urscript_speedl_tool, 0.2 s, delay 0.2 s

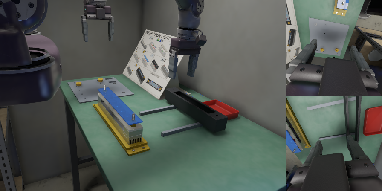R 146 223 737, -1 100 0, 88 1 48, 72. L -175 141 911, 0 100 0, -88 0 -47, 94. Base. Camera 405, 2 39 92, 100 -5 0

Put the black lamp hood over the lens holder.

speedl(in_tool([0.002, 0.004, -0.002, 0.00, 0.00, 0.00]), a=5) # right
rq_move(60) # right
speedl(in_tool([0.000, 0.000, 0.000, 0.00, 0.00, 0.00]), a=5) # left
rq_move(0) # left
set_base([0.000, 0.000, 0.00])
